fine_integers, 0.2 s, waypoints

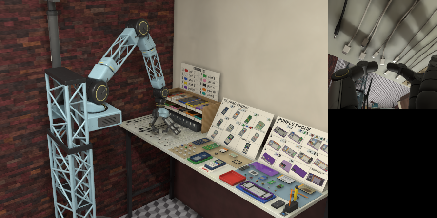R 575 69 42, -9 -15 -98, 58 -81 6, 20, tips 0 -23 158, 30 125 157, 0 21 160, -30 124 158. Camera -784 -1841 1063, 55 76 -34, 81 -58 1
57510,6877,4202,28804,9208,-2046,2045,0,-2273,15781,3034,12501,15674,0,2102,16034,-3034,12377,15790

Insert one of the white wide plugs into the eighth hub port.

57138,6572,3595,28790,8945,-2076,2067,0,-2287,15789,3034,12500,15689,0,2110,16026,-3034,12457,15731
